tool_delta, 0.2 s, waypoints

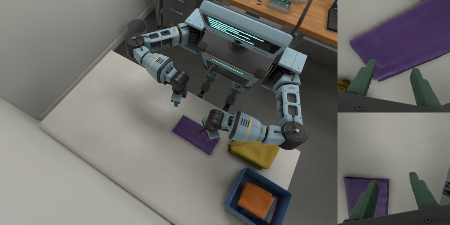R 57 972 515, 0 100 0, 29 -1 96, 50. L 214 999 326, 1 100 1, -28 0 96, 56. Base. Camera 1898, 1 91 41, 100 -1 0

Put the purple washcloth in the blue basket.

R515506495500500495500 L510505502500501483504 B500500500
